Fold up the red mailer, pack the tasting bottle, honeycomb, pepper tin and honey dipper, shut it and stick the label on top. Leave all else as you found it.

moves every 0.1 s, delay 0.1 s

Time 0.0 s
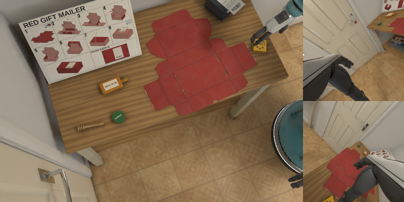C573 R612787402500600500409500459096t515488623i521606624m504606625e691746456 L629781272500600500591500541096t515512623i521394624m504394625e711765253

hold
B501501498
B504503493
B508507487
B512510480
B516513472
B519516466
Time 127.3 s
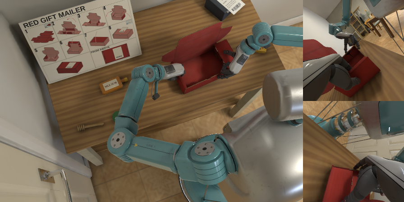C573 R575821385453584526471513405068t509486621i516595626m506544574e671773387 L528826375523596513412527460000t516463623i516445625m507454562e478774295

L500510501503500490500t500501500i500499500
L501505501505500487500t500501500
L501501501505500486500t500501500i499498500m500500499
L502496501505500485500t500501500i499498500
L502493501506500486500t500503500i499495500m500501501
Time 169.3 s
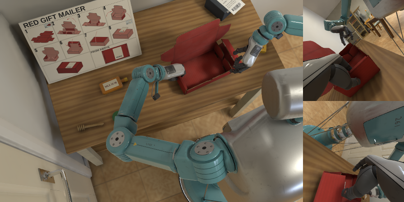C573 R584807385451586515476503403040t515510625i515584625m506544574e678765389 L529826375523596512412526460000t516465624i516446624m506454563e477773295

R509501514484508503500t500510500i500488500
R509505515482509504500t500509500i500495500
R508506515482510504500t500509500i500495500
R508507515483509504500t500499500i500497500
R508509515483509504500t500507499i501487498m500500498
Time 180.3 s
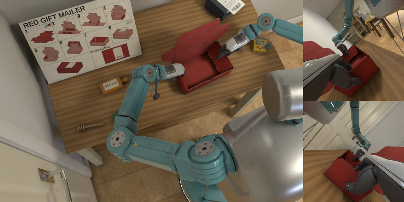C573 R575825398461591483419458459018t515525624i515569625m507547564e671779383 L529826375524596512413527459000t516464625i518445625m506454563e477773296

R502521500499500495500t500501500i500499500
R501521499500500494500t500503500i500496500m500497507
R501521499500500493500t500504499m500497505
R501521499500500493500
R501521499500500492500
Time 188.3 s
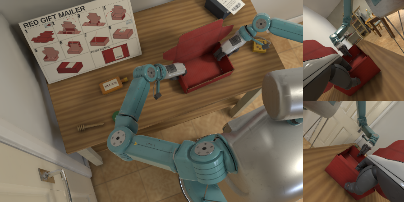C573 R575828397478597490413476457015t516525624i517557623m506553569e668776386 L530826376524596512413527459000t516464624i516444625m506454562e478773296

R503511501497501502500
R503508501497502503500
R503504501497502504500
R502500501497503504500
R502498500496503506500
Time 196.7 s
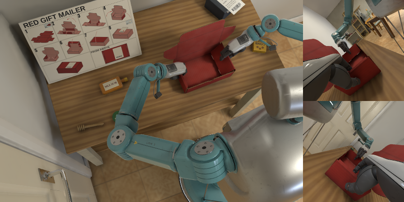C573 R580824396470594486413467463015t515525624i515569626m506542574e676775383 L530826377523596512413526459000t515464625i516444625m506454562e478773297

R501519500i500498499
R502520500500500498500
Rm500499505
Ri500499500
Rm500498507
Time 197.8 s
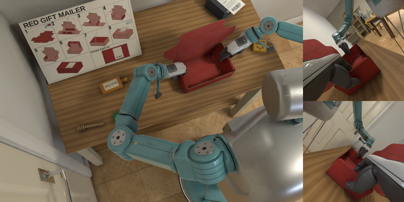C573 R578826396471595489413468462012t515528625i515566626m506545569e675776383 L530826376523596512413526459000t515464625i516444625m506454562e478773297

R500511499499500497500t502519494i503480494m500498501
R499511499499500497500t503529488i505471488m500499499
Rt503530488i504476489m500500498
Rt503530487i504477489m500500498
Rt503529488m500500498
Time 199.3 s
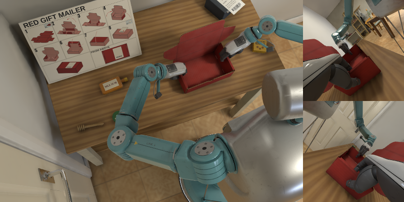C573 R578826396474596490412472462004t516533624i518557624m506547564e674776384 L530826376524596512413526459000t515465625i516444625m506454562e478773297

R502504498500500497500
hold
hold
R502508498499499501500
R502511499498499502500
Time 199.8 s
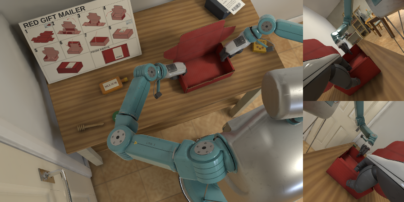C573 R578826396476597490411474462003t516533624i518555623m506546563e674775384 L530826377523596512413526459000t515465625i516444625m506454562e478773297

R502515499i502480490m500499500e499504497
R502518499498500501500e499505497
hold
hold
hold
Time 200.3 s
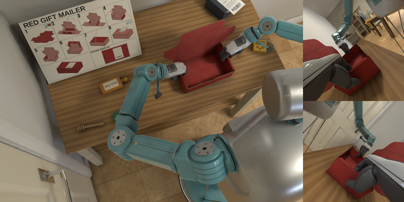C573 R578826396473596489412471462003t516533624i518555623m506547563e674775384 L530826376523596512413526459000t515465625i516444625m506454562e478773297

R502514499498500501500
R502510499497500504500
R502505500496500505500
R501502500496500505500
R500502499497500504500
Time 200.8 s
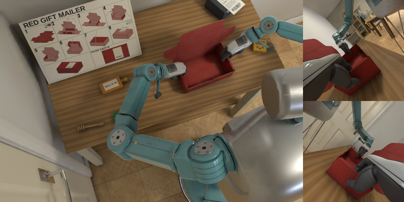C573 R579826396469594487413467463002t516533623i518554623m506547563e675776383 L530826377524596512413526459000t515465625i516444625m506454562e478773297

R500502499
R500504499499500499500
R499507499501499496500
R499510498502499495500
R500512498501500495500
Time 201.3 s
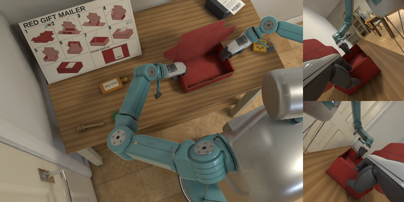C573 R579826396470595487413467463001t516534623i518553623m506547563e675776383 L530826377523596512413526459000t515465625i516444625m506454562e478773297

R500514498501500494500
R500517498501500494500
hold
hold
hold
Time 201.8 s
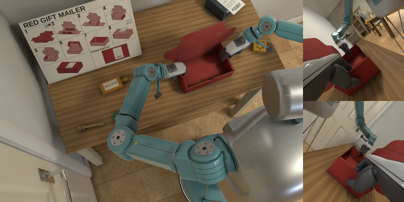C573 R578826396476597491411474462000t516535623i518554623m506547562e674775385 L530826376523596512413526459000t515465625i516444625m506455562e478773297

R501513498t501514496i501490496m500499501 Lt502496499i501504499
R501510498t500499500i500499500m500500501 Lt500499500i500500501
R501507498i500501500 Lt500501500i500499500
R501503498t500499500i500502500 Lt500502500i499498500
R501497498t500498500i500502500 L500497500t500502500
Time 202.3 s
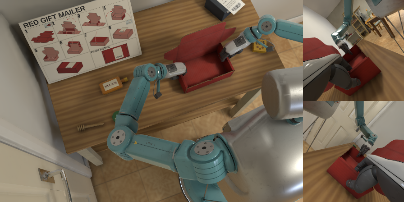C573 R579826396477597490411475462004t516533623i518555623m506547562e674775385 L530826376524596512413527459002t514466625i516443626m506455562e478773297

R501490498t500497500i500503500 L500490500t500503500i499497500
R500478499t500492500i499510501m500499505 L499479500t501508500i500491500m500502503
R499468500t499493501i498511502m500499506 L499469500t501509499i500490500m500501503
R499460500m500498508e505481509 L500462500t501507499i500491500m500500506
R500460500i498504501m500499505 L500460501t500503499m500500504
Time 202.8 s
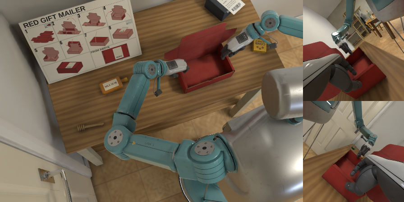C573 R579816395477597490411475462015t516526624i517566625m506546567e676772386 L530816377523596512413526459014t515474625i516434625m506456565e476770296

R501474500i499502500 L500474500m500502505
R500490500i499501500m500500502 L500490500m500502505
Rm500500502
hold
Rm500500502 Lm500499502
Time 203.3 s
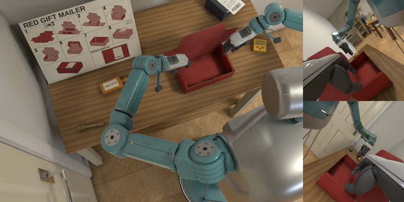C573 R579807395477597489411475462018t515524624i515569625m506544572e677766389 L530807377524596512413526459017t515476624i516431625m506458572e474766297

hold
Rm500499501
R501501500m500499501
L501501499m500500501
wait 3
Lt500501501i500498501
Lt500508502i500489502m499499511
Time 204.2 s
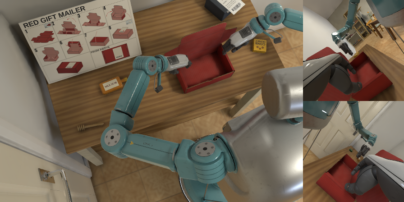C573 R579807395477597489411475462017t515524624i515569625m507543574e677766388 L530807376524596512413527459017t515476624i516431625m507457574e474766296

Lt500521502i501481502m498490532
Lt500530500i502471499m497462548
Lt500527498i504477498m497440540
Lt500519497i505483497m499446520
Li504492498m501472504
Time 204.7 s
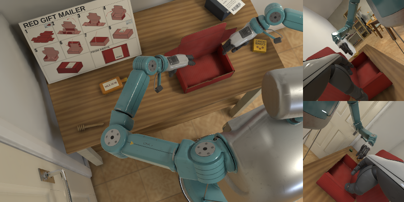C573 R579807395477597489411475462017t515524624i515569625m507543574e677766388 L530807376524596512413526459085t515506625i518400626m503414626e474766296

Lm501488499
hold
Rt500499501i500502501m500500501
Rt500492501i500511502m499501511
Rt500479502i501520502m498510532
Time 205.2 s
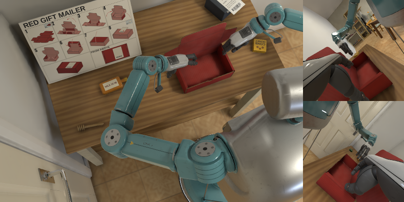C573 R579807395477597489411475462018t515523625i515570626m507543575e677766388 L530807376524596512413526459096t515512623i521394624m504394626e474766296

Rt500472500i504529499m497538547
Rt500472498i503523498m497560540
Rt500481496i505517496m499554520
Rm501527503
Rt500496499m501511499
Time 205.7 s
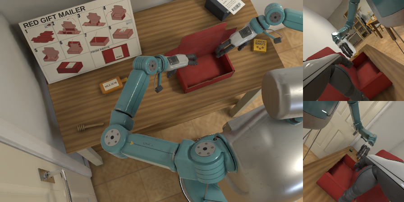C573 R579807395477597489411475462096t515490624i520603625m503600626e677766388 L530807376524596512413526459096t515512623i521394624m504394626e474766296

hold
Rm500504500
hold
R502501500500501499500t500503501i501500500m500497500 L498500500500499500500t500492502i500503501m500503500
R514503504500504498500t500504501i500498500m500495500 L492501496499495500500t500490501i500508501m500509499
R527506509501509496500t500504501i500498500 L484501492498490501500i500511501m500512500
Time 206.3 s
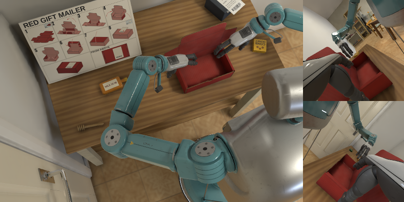C573 R579807395477597489411475463096t515488623i521601626m504606625e677766388 L530807376524596512413526458096t515511623i521395624m504394626e474766296

R540509514501513494500t500505501i500500499m500495500 L476502488498486501500t500494500i500506500m500505500
R547511518501515493500t500506500m500495500 L471502486497483501500i500504500m500505500
R549513522501517493500i500504498 L469504485496481501500t500494501m500502500
R548515526501517493500t500501500i500507498m500499500 L469503486497481501500t500499500m500502500e490482470
R545516530501517493500t500506501i500502499m500498500 L469504486497481501500m500501500
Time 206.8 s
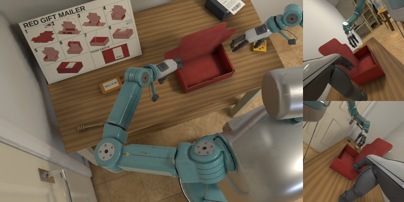C573 R599812404485599495403485484085t515497624i521595627m504598625e693760382 L518808371519597513426523436080t515500624i521405626m504405625e469761283

R541516533501516493500t499500500i500504498m500499500 L468503487496481501500
R534514531501514493500 L468505489496482501500
R527511526501512494500t500498499 L467505492497482502500
R515507515501507496500t500499500 L467506494497481502500
R506503506 L467505495496481501500
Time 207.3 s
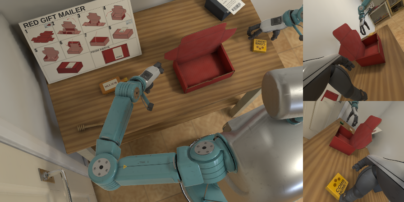C573 R619820419496600499401496510083t515498624i521595627m504596625e700755377 L501810364513598512451517414079t515500624i521406626m504406625e466753270

L466505496496481501500
R500500500500500500500t500506501i500506499m500498500 L466506496497481501500
Rt501512501i500501500m500496500 L466506497497481502500
Rt501517501i500497501m500494500 L467506498496482502500
Rt500496499i500503499m500502500 L466506501496482501500
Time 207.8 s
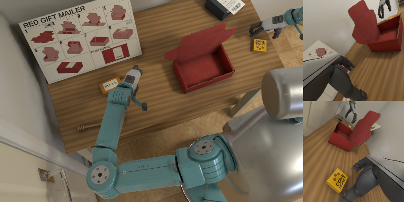C573 R621820420497600500401497513077t515504625i521598627m504594625e700755377 L482814362506599509486510402079t515500624i521406626m504406625e466750265

Ri500502499 L466507504497481501500
Ri500502498m500504500 L466508505497481502500
Rt500494499 L466508506497481502500
Ri500498499 L466508506496481502500
L467507506496482501500
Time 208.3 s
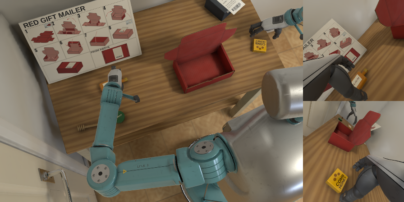C573 R621820420497600500401498513083t515498624i521597626m504596625e700755377 L466817363502600505516504401079t515500624i521406626m504406625e466752267

L471506505497484501500
L477505505498487501500
L486503503499492501500
hold
hold
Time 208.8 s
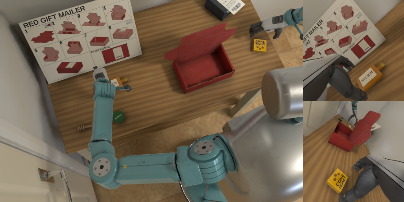C573 R621820420498600500401498512084t515497624i521596625m504596625e700755377 L452820366501600500540500408079t515500624i521406626m504406625e467755272

hold
R499509492t500504500i500496500m500497500 L508509503t500496500i500502500m500503500
R499518485t500506500i500494500m500495500 L515518507t500494500i500504500m500505500
R499523485t500506500i500494500e501503497 L516523507t500494500m500505500
R500522491t500506500i500494500m500495500 L510522505t500494500i500504500m500505500
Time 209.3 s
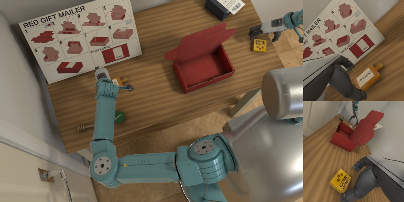C573 R620824417497600500401498512078t515500624i521593625m504594625e701756376 L455824367500600500540500409075t515498624i521408626m504408625e467758274

R499519495t500506500i500494500m500495500 L505520502t500494500i500504500m500505500
R500516498t500506500i501494500m500495500 L502516501t500495500i500504500m500505500e502506504
R500509500t500505500i501494500m500495500 L501509500t500495500i500504500m500505500e500501502
R500504500t500505500i500494500m500495500 L500503500t500495500i500504500m500505500
Rt500505500i500495500m500495500 Li500504500m500505500
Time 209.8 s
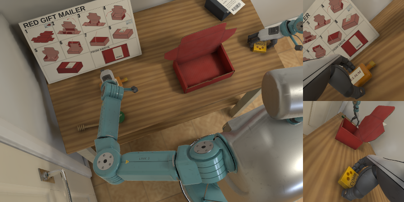C573 R620833415497600500401497512062t515509624i521584625m504587625e700759376 L458832368500600500540500409060t516490624i521414626m504415625e469762276

Rt500504500i500495500m500495500 Lt500496500i500504500m500505500
Rt500499500i500500501m500495500 Lt500496500i500504500m500505500
Rt500499500m500495500 Li500505500m500499500
Rm500495500 Lt500501500i500505500m500499500
Rt500505500i500497499m500500499 Li500505500
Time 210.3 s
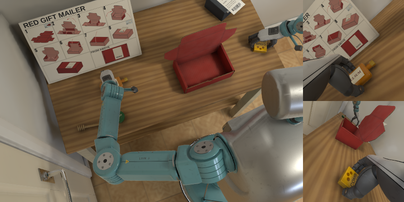C573 R620833415497600500401497512055t515510624i521581626m504580625e700759376 L458833368500600500540500409050t516485624i521420626m504421625e469762276

Rt500510500i500494499m500500499 Lt500497500i500502500m500502500
Rt501514499i500492499m500499499 Lt500492499i500503499m500504499
Rt500512499i500494499 Lt500487499i500505499m500505499
Ri500493499m500495500 L500494500t501484498i500508499m500505499
L500483500i500509499
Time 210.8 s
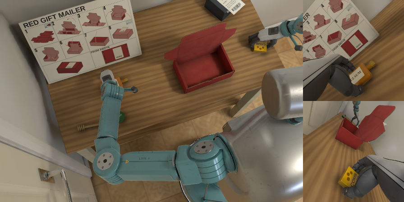C573 R620833415498600500401498512052t515513624i521579625m504580625e700759376 L458833368500600500540500409048t515485624i521422625m504421625e469762276

Rt501510499i499492499 L504473500500501501500t501484498i500511499m500507499
L512468500500502500500
L524472499500504500500
L538478499501507500500
L549485498501509500500
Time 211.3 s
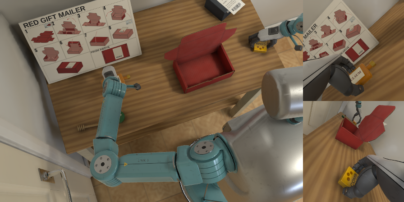C573 R620833415498600500401498512051t515513624i521579625m504579625e700759376 L463821368500600500538500407047t515484624i521422626m504422625e467757274

L555488497501509500500
L557490498500510500500
L557490498500510500500
L557490498500510500500e503508513
L557491498501510500500e504510517
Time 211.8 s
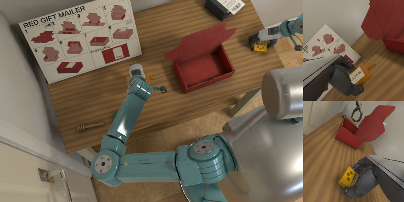C573 R620833415498600500401498512051t515513624i521579625m504579625e700759376 L490814367499600502522502402047t515484625i522422626m504422625e468759275

L557491499501510500500e506513521
L557491499500510500500
L556490503500510500500
L555491509500510499500
L553492517499510499500
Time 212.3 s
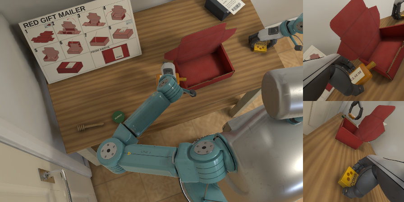C573 R620833415498600500401498512051t515513624i521579625m504579625e700759376 L520809367499600503504503400047t515484625i522422626m504422625e472766287

L552493523498511499500t502483497i499510498m500506499
L547493523498510500500e525507547
L540494520499509500500e523503540
L528496514499506500500e516501527
L514498507
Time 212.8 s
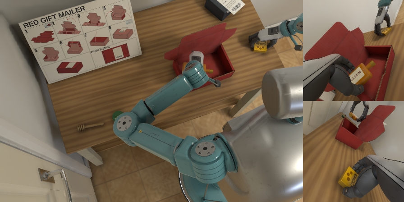C573 R620833415498600500401498512051t515513624i521579625m504579625e699759376 L545806377500600500487500401047t516484624i521422625m504422625e483773310

hold
Rt499511499i500493500 L499500499501500499500
L499500499
hold
hold
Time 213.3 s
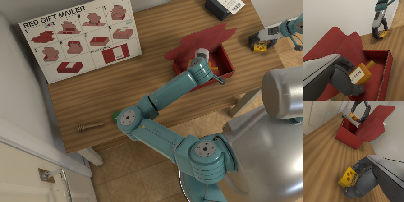C573 R620833415498600500401498512051t515513624i521579626m504579626e700759376 L548806379500600500484500401047t516484624i521422625m504422625e485773313

hold
L499510503
L498522506
L497531507
L498535506t500483497i500510499
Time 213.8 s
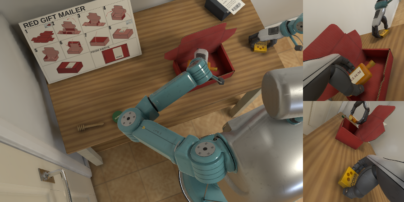C573 R620833415497600500401498512051t514513624i521579626m504579626e700759376 L548810380500600500484500401047t516484624i521422625m504422625e486774312

L498534505
Rt502511499m500496499 L499532503
L499527501
L500523500
L500516500
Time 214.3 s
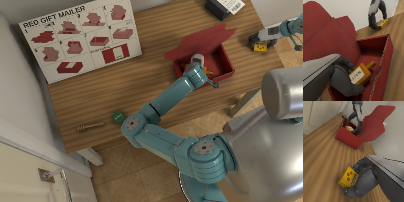C573 R620833415497600500401498512051t515513624i521579626m504579625e700759376 L547828382500600500484500401047t516484624i521422625m504422625e489781307

L500511500e501501500
L500505500
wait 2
Lt500488498i500508499m500504499
L500500500t500496500i500503500m500502500
Lt500501500i500499500m500499500
Lt500501500m500499500
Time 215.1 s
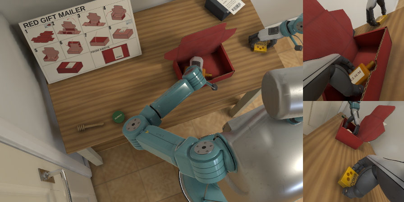C573 R620833415497600500401498512051t515513624i521579626m504579625e700759376 L547832382500600500484500401048t516485625i521422626m504421626e490782307

Lt500502500i500498500m500498500
Lt500502500i500498500m500497500
Lt500504500i500496500m500496500
Li500497500m500497500
Lm500499500
Rt499511499 Lt500501500
hold
Lt499500500
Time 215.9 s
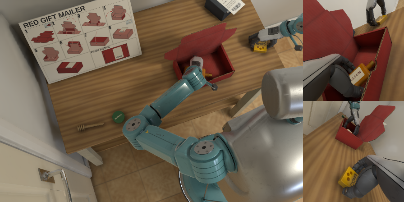C573 R620833415497600500401498512051t515513624i521579626m504579625e700759376 L547832382500600500484501401058t516490625i521417626m504417626e490782307

L500499500
L500491499
L500480498
L501469497
L502461495
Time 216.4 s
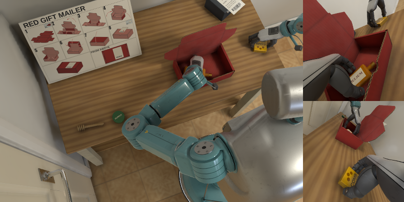C573 R620833415497600500401498512051t514513624i521579626m504579625e700759376 L547828382500600500484500401058t515490625i521417626m504417626e489781307

L503460493
L503465493
Rt502511499 L502479496
L501491499
hold
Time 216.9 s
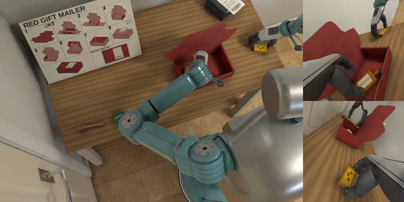C573 R620833415497600500401498512051t514513624i521579626m504579625e700759376 L548811379500600501484501401058t515490625i521417626m504417626e486776311

hold
hold
R500489500 L487501492500498500500t500505500i500494500m500494500
R500478500 L473501482500497501500t500510500i500490500m500489500e480492475
R496468497500502500500 L461502474501495501500e473488462
